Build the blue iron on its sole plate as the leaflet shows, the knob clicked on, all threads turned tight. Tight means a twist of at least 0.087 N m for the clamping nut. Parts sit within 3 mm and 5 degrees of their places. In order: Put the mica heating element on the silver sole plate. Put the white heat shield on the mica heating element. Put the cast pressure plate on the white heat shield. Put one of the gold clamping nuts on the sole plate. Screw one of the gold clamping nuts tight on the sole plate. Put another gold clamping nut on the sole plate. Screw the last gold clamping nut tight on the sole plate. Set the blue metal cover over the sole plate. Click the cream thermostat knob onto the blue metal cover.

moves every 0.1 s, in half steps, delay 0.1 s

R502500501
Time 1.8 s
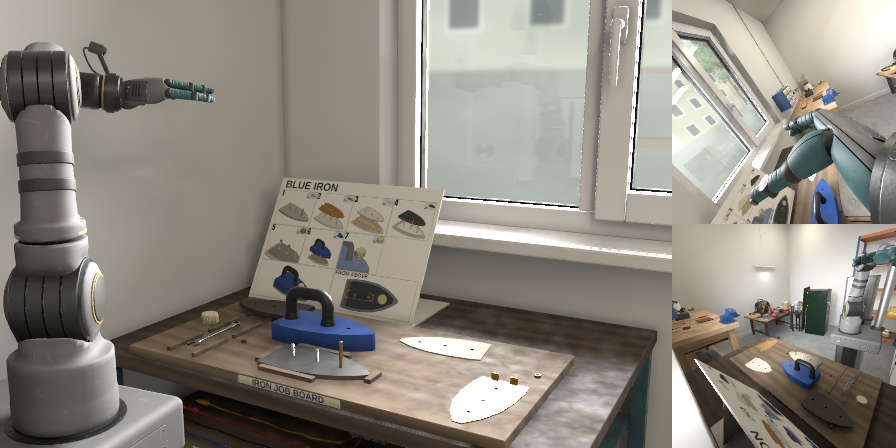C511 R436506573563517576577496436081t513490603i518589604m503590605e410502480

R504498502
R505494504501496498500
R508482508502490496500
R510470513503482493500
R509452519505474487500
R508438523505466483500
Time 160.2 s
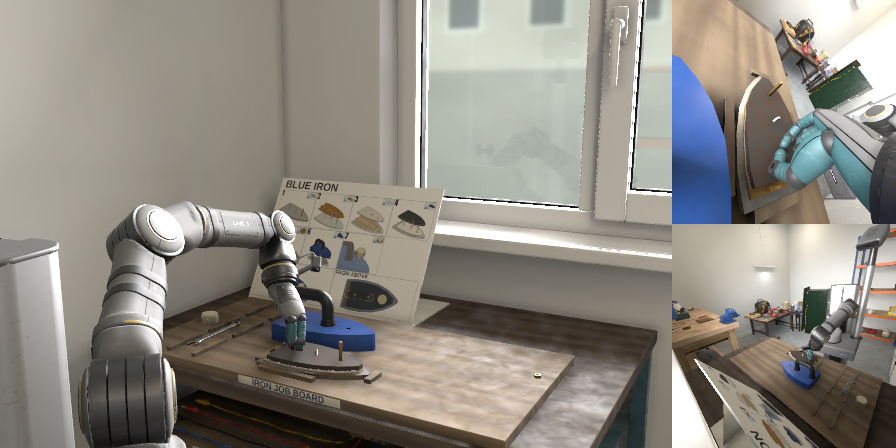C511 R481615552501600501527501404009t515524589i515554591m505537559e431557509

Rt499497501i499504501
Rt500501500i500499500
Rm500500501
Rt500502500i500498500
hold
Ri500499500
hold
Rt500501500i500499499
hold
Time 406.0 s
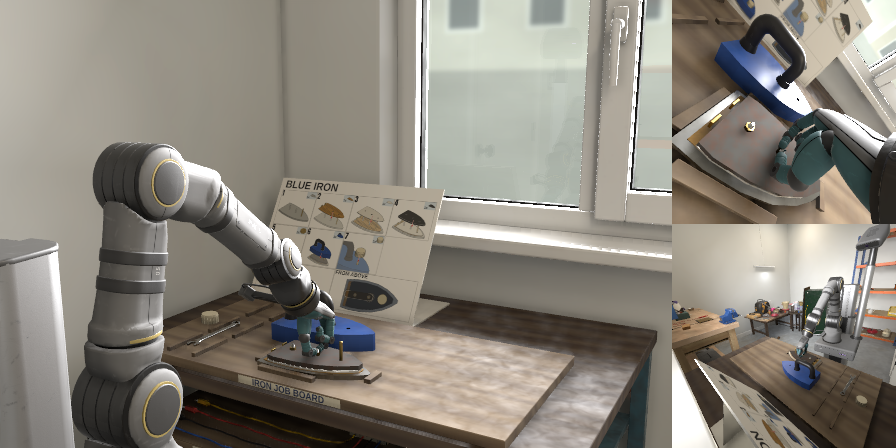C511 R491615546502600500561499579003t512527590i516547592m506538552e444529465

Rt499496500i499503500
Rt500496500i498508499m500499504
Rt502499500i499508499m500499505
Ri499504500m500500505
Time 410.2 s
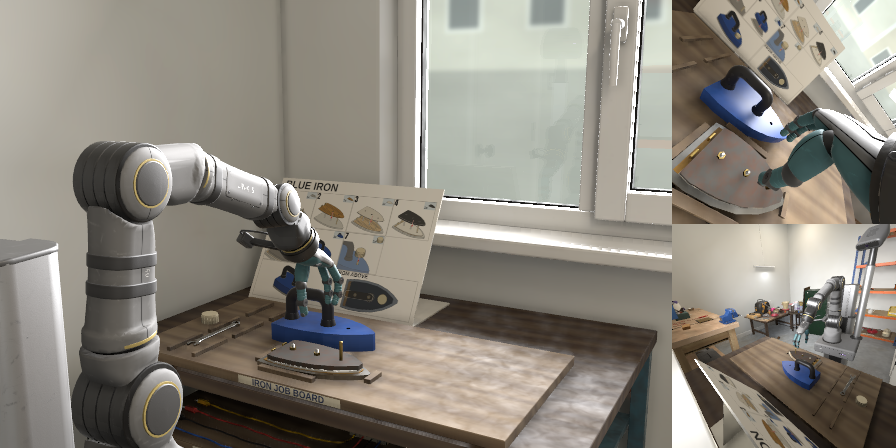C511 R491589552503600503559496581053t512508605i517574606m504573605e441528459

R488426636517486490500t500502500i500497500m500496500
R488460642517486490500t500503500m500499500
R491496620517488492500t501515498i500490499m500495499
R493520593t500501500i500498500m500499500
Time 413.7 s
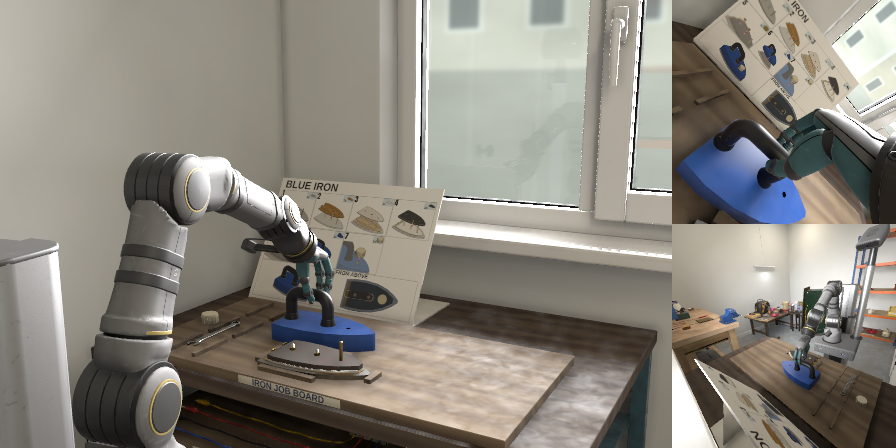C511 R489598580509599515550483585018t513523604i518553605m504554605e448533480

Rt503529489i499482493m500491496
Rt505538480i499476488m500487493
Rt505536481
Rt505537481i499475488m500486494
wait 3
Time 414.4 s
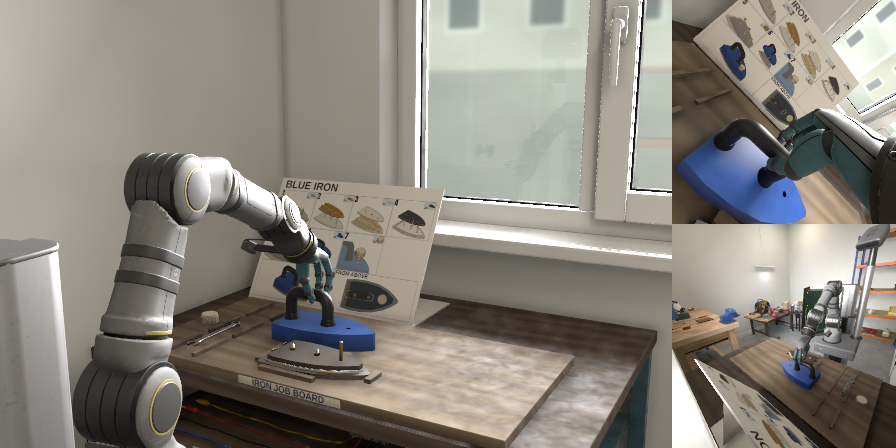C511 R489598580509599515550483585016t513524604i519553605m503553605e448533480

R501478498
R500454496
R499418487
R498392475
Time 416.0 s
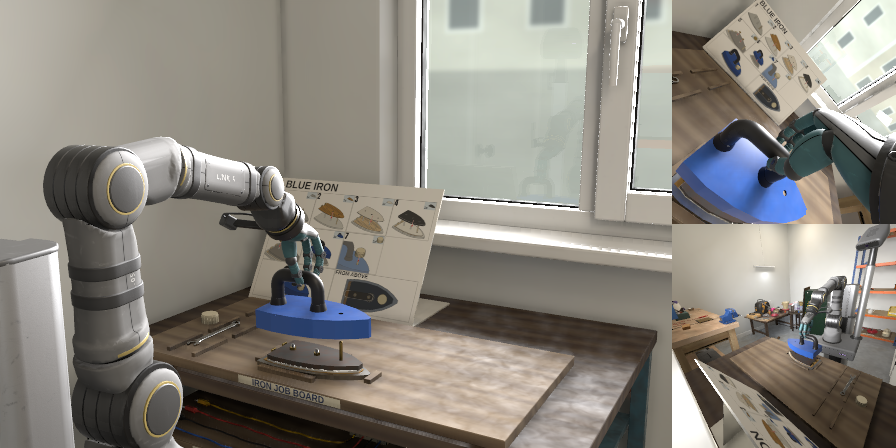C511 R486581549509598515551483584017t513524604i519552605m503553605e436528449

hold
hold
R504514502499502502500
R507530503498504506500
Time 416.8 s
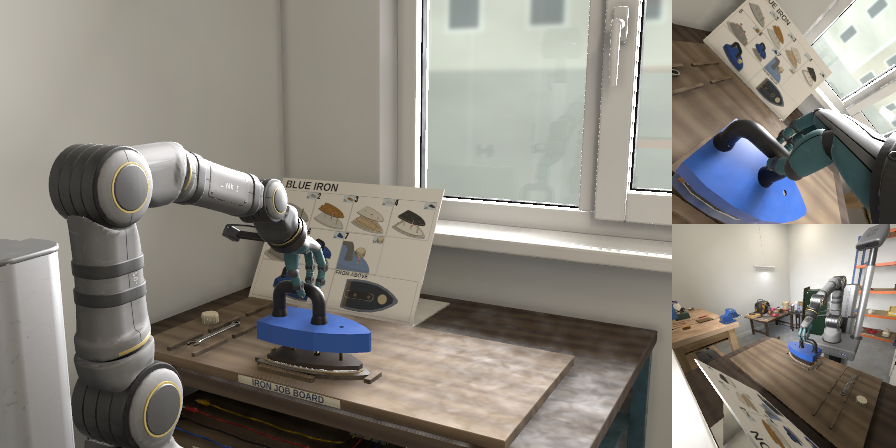C511 R487588549507599514553485583017t513524604i519552605m503553605e437528452

R501508498
hold
hold
R502498501
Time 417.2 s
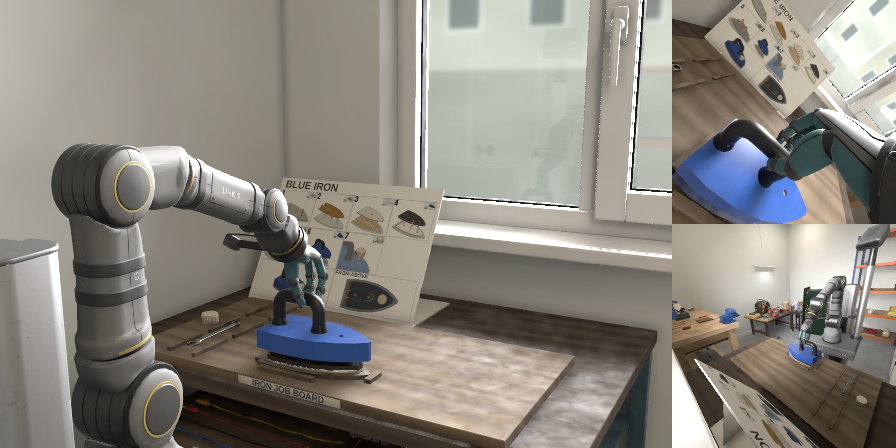C511 R487590549507599514553485583017t513524604i519552605m503553605e437528452

hold
R502502501
R502506501
R502510501
R502510501
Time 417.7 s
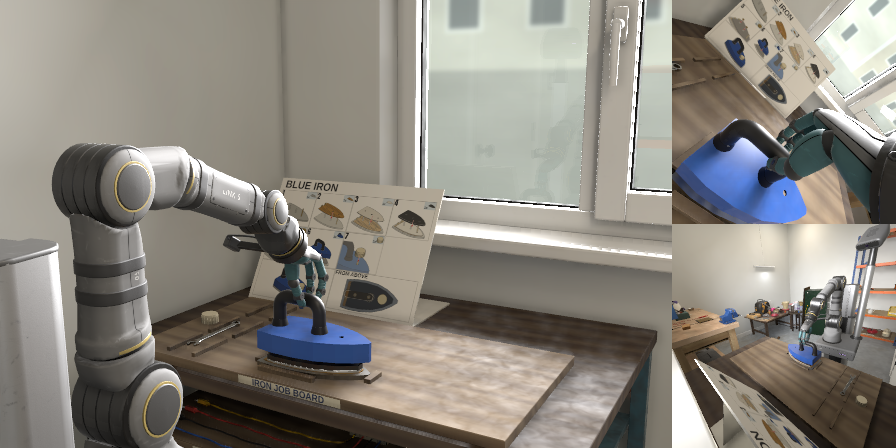C511 R487591549507599514553485583017t513524604i519552605m503553605e437528452

R500512500
R500512500t505537480i498475488m502486493
R500512500
R502512501
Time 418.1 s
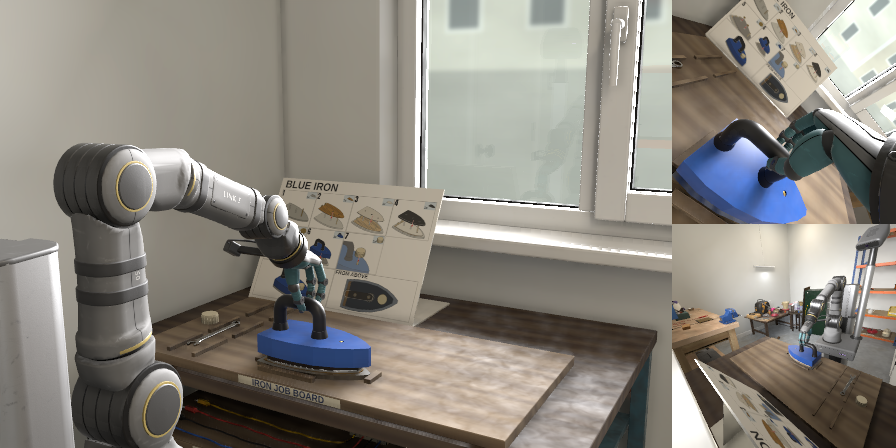C511 R487593549507599514553485583016t513524604i516553605m505553605e437528453

R502512501
R502512501i501476488m499487494
R502510501
R500508500
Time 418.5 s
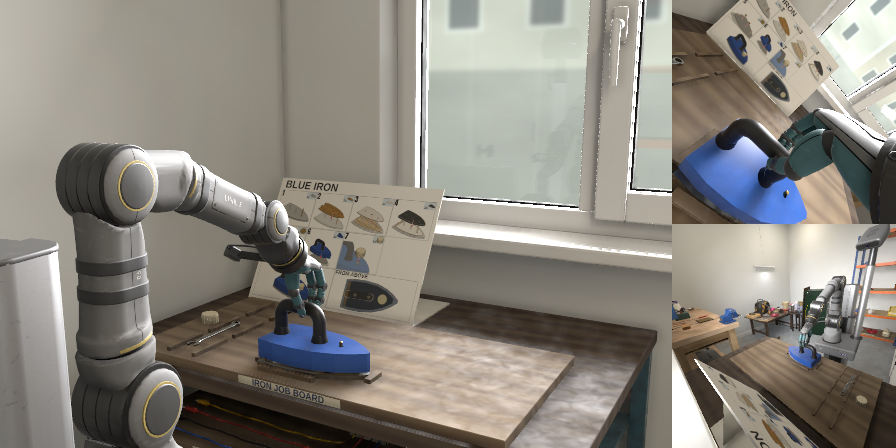C511 R487595549507599514553485583016t513524604i516553605m504553605e438528453

R501506498
R501506498
hold
hold
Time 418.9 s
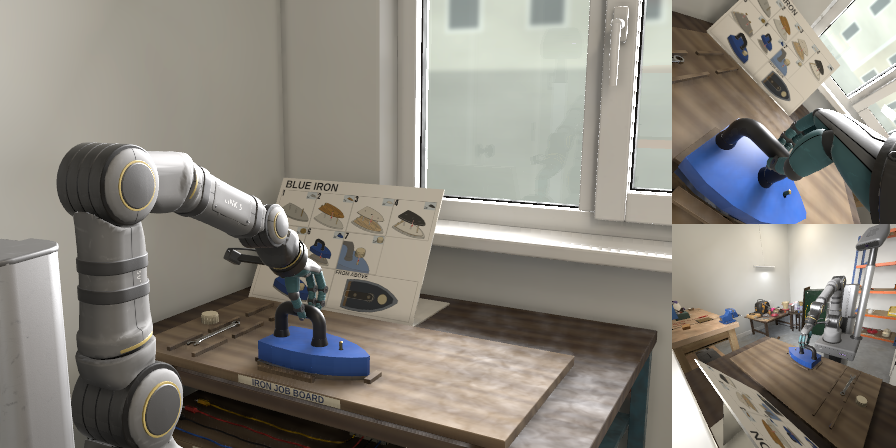C511 R487596549507599514553485583016t513524604i516553605m503553605e438528454

hold
R502500501
hold
R502498501498498499500
R500496500498494499500
R500498500500492500500
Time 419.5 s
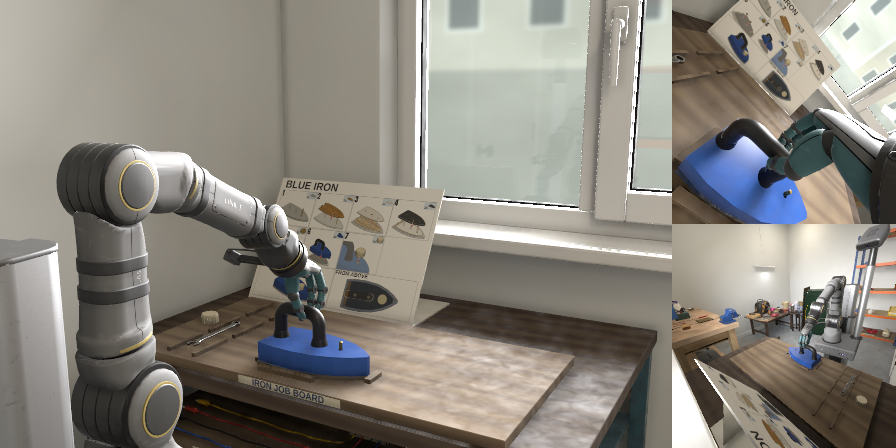C511 R487596549507599513553485584016t513524604i516553605m503553605e438528454

R499498497500490500500
R498500499
hold
R500502500
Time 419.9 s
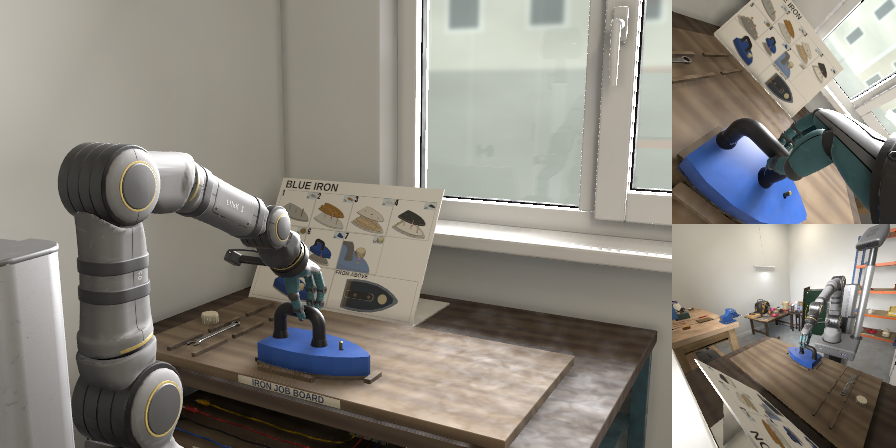C511 R486596549506599514549485586016t513524604i516553605m503553605e438528453

R502504501
hold
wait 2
R502498501
Rt503536481i500475489m501486494
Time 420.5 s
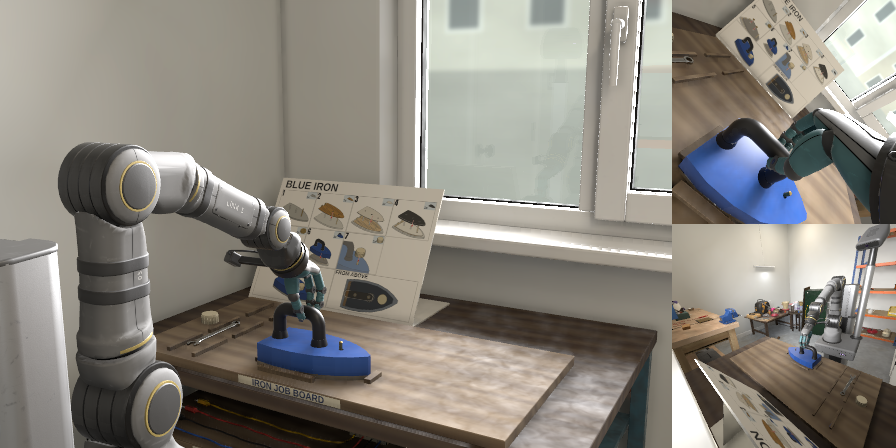C511 R486596549506599514548485586016t513524604i516553605m503553605e438528453

hold
hold
hold
hold
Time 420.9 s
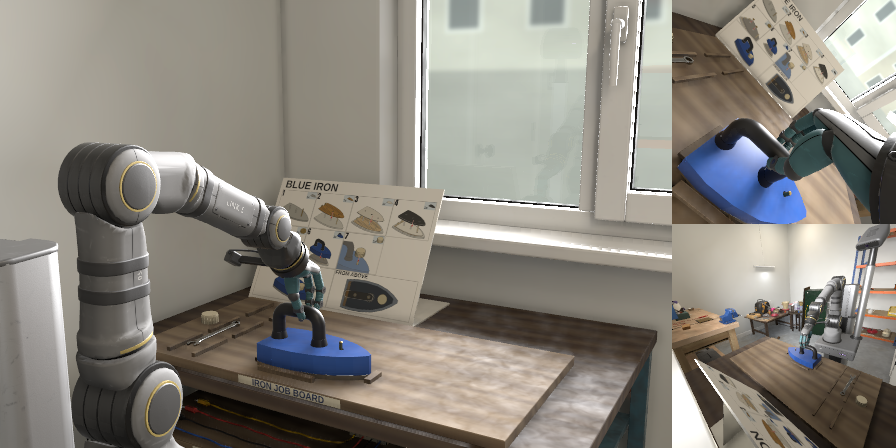C511 R486596549506599514549485586016t513524604i518553605m505553605e438528453

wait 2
R502500501t502527489i499482493m500490496
Rt500508498i499494498m500497499
Rt500499500i500501500m500501500
Rt500499500i500502500
Rt500499500i500502500m500502500
Ri500502500m500503500
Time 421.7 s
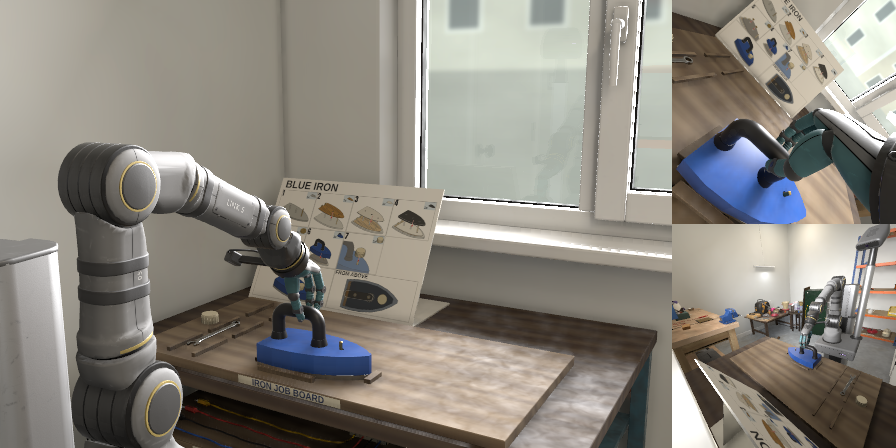C511 R487596549506599514549485586022t513521605i518555605m505555605e438528453

Rt500495499i500506500m500506500
Rt500489499i500511500m500511500
Rt500487500i500514500m499514500
Rt500491500m499510500
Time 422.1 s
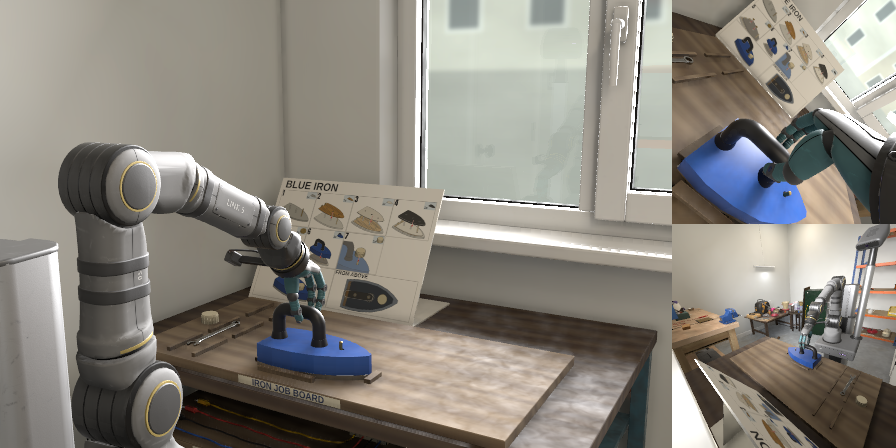C511 R486596549506599514548485586041t513512604i518566606m504566605e438528453

hold
hold
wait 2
R500496500i499500500
R498480499
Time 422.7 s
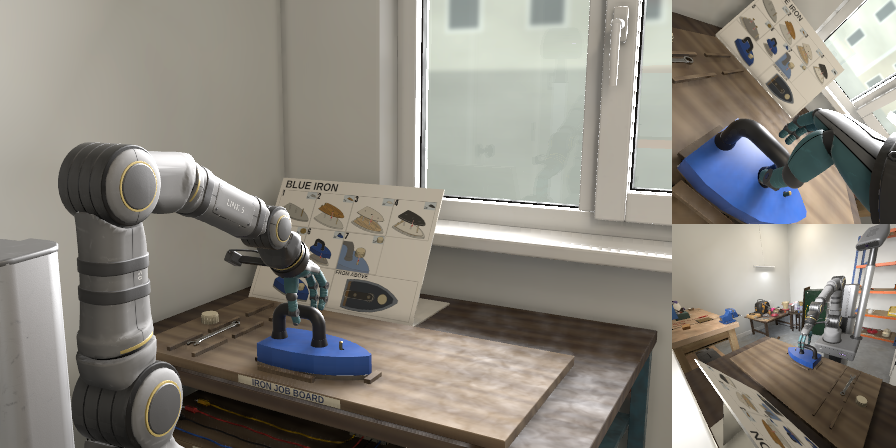C511 R486596549506599514548485586051t513507604i518571605m504571605e438528453

R497460497
R498442495
R498438495
R500452496
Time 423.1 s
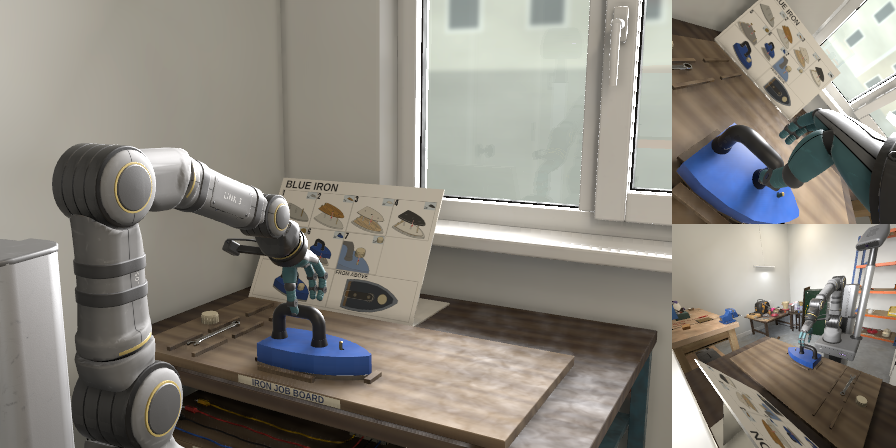C511 R486589548506599514548485586051t513507604i517571605m504571605e437528450

hold
hold
hold
R502498501
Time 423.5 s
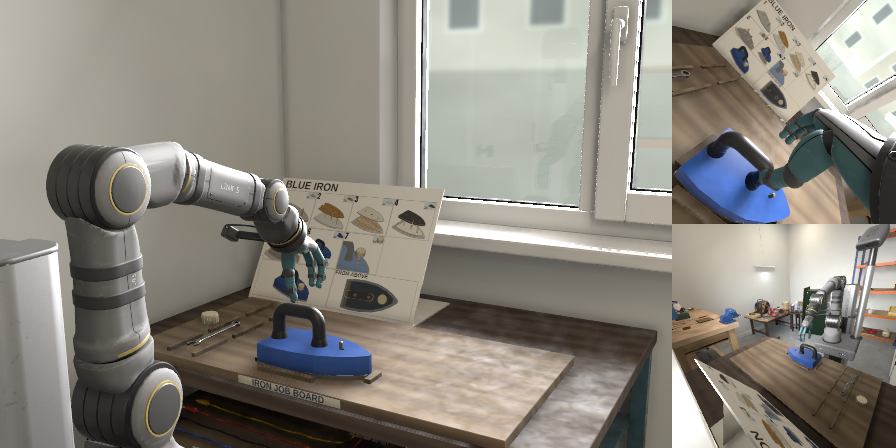C511 R486586547506599514548485586051t513507604i517571605m504571605e436528449

hold
R498496504t500503501i500498500m500498500
R489488517497494501500t500510500i500495500m500497500
R474478535497490501500t500502500i500498500m500498500
R452476562495482502500t500509499i500494499m500496499
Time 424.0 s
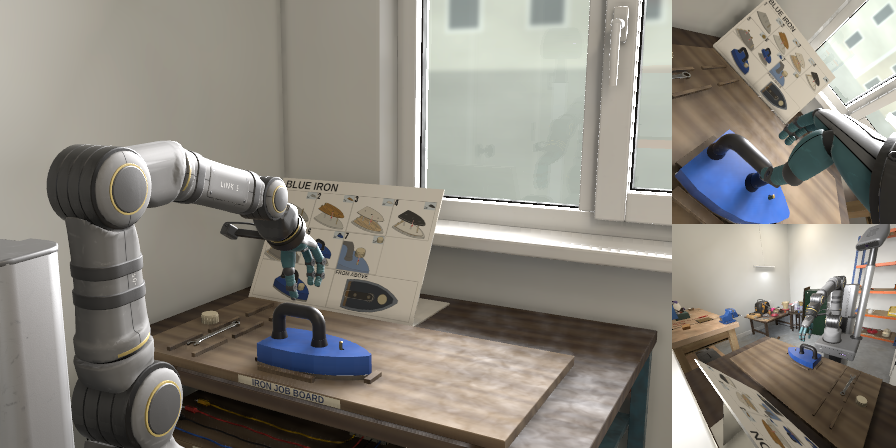C511 R484584549506599513547486587042t513513604i517568605m504569605e437528450

R431478586494476504500t499497500i500501500m499500500
R411486608492470503500m500501500
R398494622492466503500
R390504632490464502500
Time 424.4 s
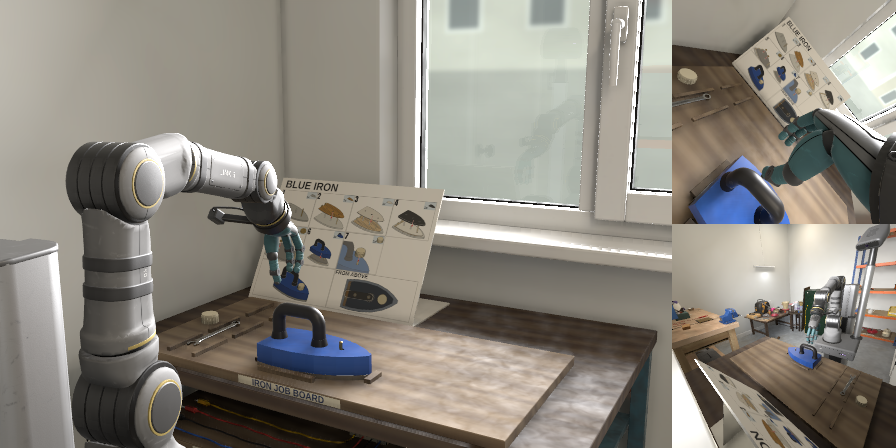C511 R473581563503599510535490593045t512511604i517568605m504568605e440528460

R387514635490464502500t500499500
R387524635492466503500
R387534633493466501500
R389548629493468501500
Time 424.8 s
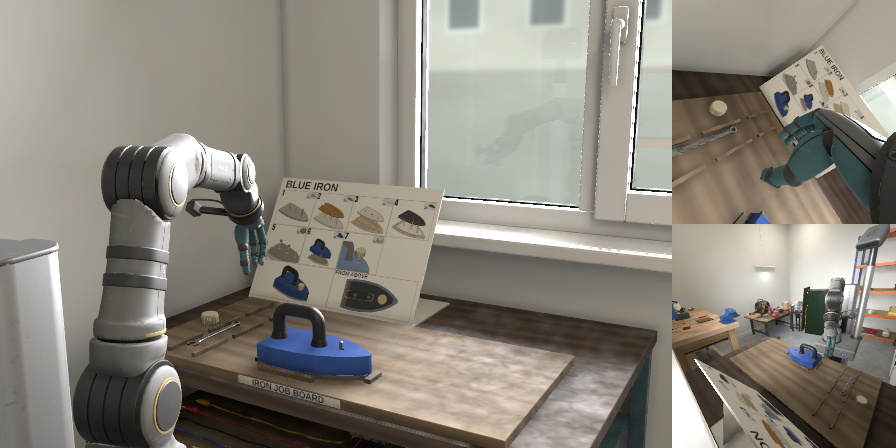C511 R456584584501600505517495598046t512510604i517568605m504569605e443532478

R396562623493468501500
R408578609493472501500
R426590588496476500500
R448590561
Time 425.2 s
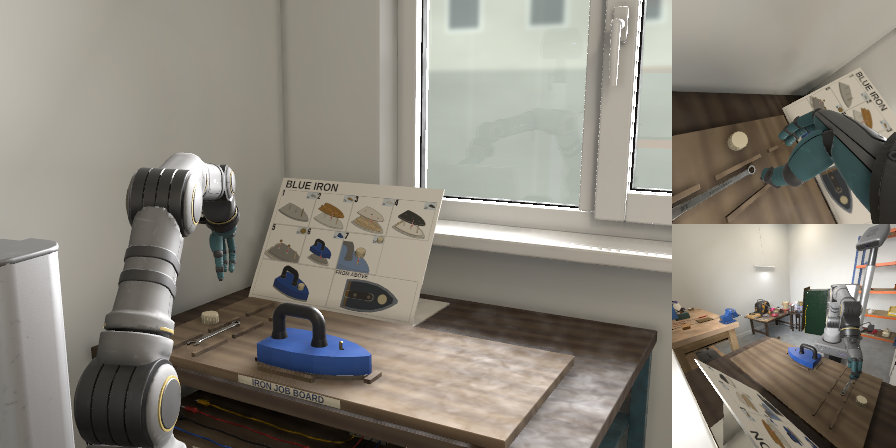C511 R441594601500600500502500600046t512510604i517568605m504569605e443543496

R469580537500490500500
R486554518
hold
hold
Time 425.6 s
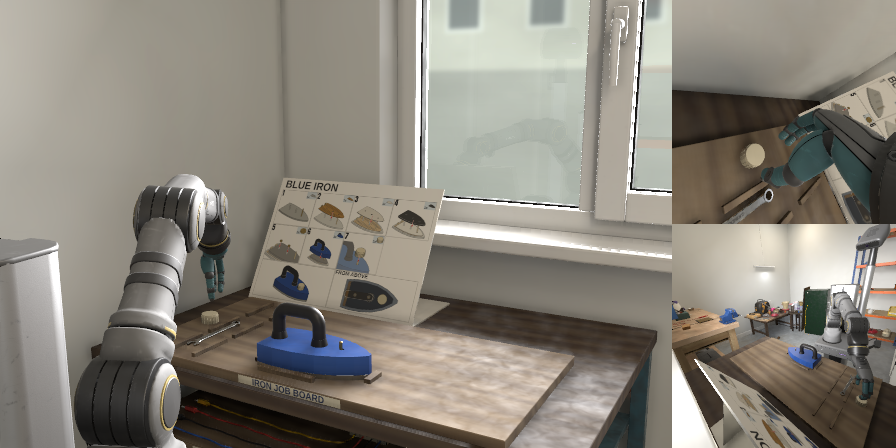C511 R437605606500600500497500600046t512510604i517568605m504569605e442547502

hold
hold
hold
R496512500
R491524501
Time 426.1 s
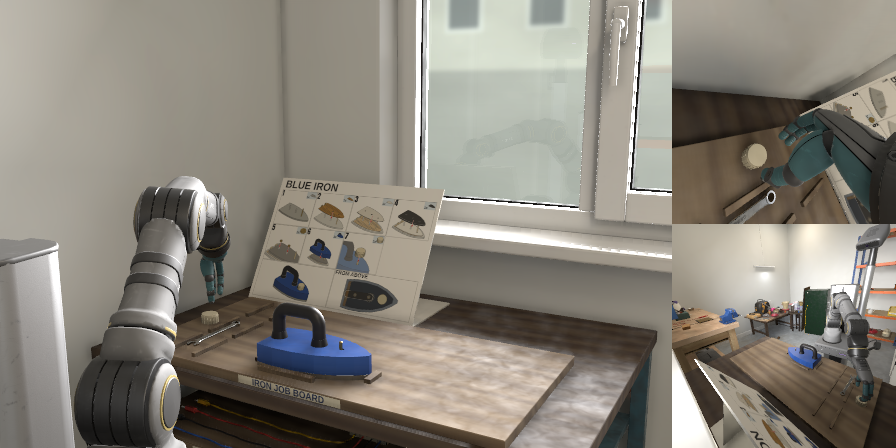C511 R436605606500600500497500600046t512510604i517568605m504569605e442548502

R487540501
R487548501
R489552500
R494546500
